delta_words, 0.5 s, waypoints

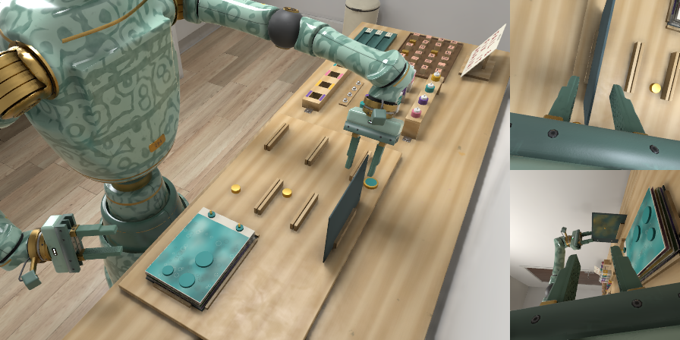R -303 665 508, 100 -2 3, 3 96 -28, 40. L 213 643 681, -23 91 -36, -86 -1 51, 41. Base. Camera 813, -2 69 73, 100 3 0

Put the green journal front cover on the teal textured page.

R right 45 up 94 away 13 tipnear 28 ccw 15 tipright 12 L down 10 near 3 tipaway 0 close 41 B500500500
